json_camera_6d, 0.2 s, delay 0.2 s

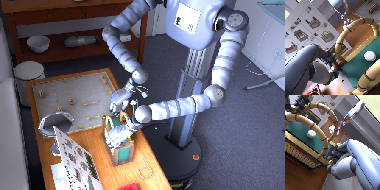R -116 89 1471, -9 74 67, -89 23 -38, 9, tips 13 35 124, 23 60 125, 6 59 125, -10 40 61, -21 39 55. L -115 222 1324, -8 74 67, 97 -9 22, 9, tips 15 -35 124, 24 -58 126, 6 -60 125, -10 -40 61, -21 -40 55. Base. Camera 1202, 9 -74 -67
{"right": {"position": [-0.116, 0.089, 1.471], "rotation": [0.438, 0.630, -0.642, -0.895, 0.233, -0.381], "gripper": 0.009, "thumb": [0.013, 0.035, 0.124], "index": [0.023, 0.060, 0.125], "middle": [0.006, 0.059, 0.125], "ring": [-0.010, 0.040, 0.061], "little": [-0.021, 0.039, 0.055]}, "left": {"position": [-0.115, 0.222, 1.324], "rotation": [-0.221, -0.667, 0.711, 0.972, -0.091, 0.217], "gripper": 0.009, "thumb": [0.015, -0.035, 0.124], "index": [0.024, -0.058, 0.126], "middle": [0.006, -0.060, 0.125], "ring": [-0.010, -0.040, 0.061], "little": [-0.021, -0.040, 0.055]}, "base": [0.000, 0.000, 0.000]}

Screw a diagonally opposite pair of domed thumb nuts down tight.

{"right": {"position": [-0.116, 0.089, 1.471], "rotation": [-0.096, 0.658, -0.746, -0.991, -0.135, 0.009], "gripper": 0.000, "thumb": [0.016, 0.046, 0.121], "index": [0.023, 0.056, 0.123], "middle": [0.006, 0.054, 0.122], "ring": [-0.010, 0.040, 0.058], "little": [-0.021, 0.040, 0.052]}, "left": {"position": [-0.115, 0.222, 1.322], "rotation": [0.307, -0.618, 0.724, 0.948, 0.268, -0.173], "gripper": 0.000, "thumb": [0.016, -0.044, 0.121], "index": [0.022, -0.052, 0.124], "middle": [0.006, -0.056, 0.123], "ring": [-0.010, -0.041, 0.057], "little": [-0.021, -0.040, 0.053]}, "base": [0.000, 0.000, 0.000]}
